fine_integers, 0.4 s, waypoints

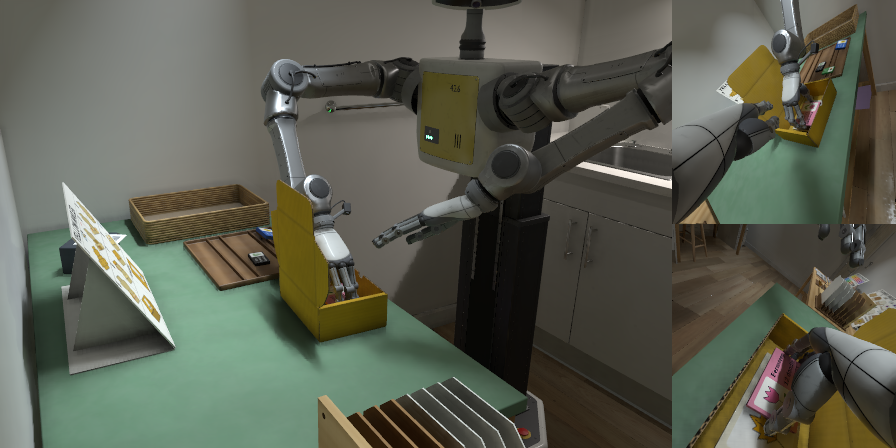R 521 146 843, 0 0 -100, 7 100 0, 100, tips 9 -6 134, 25 111 135, 7 111 135, -12 110 131. L 423 346 977, 8 -6 -99, -70 70 -10, 40, tips 30 -104 101, 29 -155 105, 5 -166 110, -19 -156 105. Base. Camera 1070 1127 1396, -46 -83 -33, -88 48 0
52087,14553,84343,-1040,-31350,4,10048,942,-555,13370,2537,11140,13518,707,11086,13482,-1159,11006,13086,42267,34562,97739,-11784,28495,-1342,4011,3040,-10417,10070,2876,-15529,10452,472,-16567,11002,-1921,-15648,10518,0,0,0

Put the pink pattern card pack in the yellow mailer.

51998,14607,82273,-1059,-31399,-6,8516,737,1607,13563,2407,9990,13764,752,10719,13574,-1160,10336,13189,42224,34586,97744,-11780,28488,-1345,3963,3031,-10419,10067,2859,-15511,10485,476,-16559,11056,-1917,-15648,10517,-2,-8,0
